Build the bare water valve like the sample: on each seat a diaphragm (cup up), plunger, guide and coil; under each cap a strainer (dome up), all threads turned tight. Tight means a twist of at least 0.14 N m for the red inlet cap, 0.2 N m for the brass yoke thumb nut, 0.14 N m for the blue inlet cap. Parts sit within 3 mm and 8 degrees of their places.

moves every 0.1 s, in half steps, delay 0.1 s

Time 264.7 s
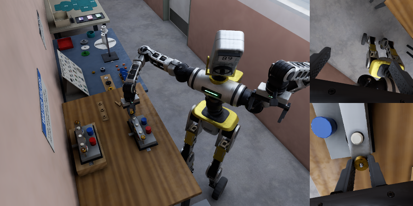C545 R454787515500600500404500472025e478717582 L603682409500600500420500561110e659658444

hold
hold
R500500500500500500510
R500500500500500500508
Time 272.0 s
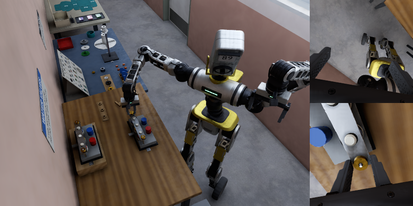C545 R453787515500600500402500479033e478716581 L603682409500600500420500561110e659658444

R502500500500482500500
R502500500500440500500
R500500500500408502500
R500500500500396500500
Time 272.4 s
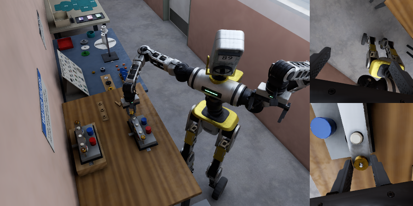C545 R453787515500600500418500442033e478716581 L603682409500600500420500561110e659658444

R500500500500394500500e498506502
R500500500500394500500
R500500500500394500500
R500500500500394500500
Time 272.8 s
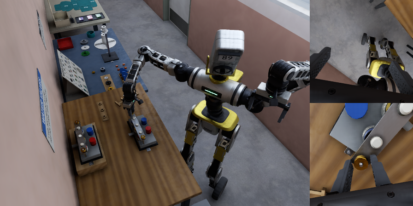C545 R454787515500600500496500400033e478716581 L603682409500600500420500561110e659657444

R500500500500394500500
R500500500500394500500
R500500500500394500500
R500500500500394500500
